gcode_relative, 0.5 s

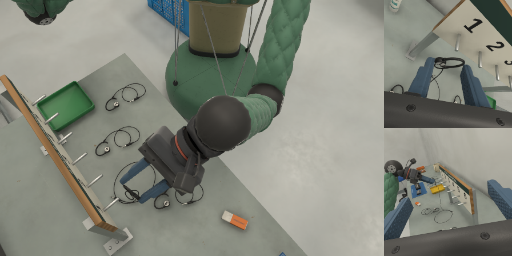R 522 -436 381, 90 43 -7, 43 -90 2, 110. L 872 -132 213, 42 -69 -59, -54 -71 45, 39. Camera 989 -17 758, -41 -4 -91, -10 100 0

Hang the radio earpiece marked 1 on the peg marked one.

T1 G91 G1 X0.0 Y-0.1 Z0.0
T2 G91 G1 X7.2 Y-7.6 Z-2.1 A0.0 B0.0 C0.0 S33.2
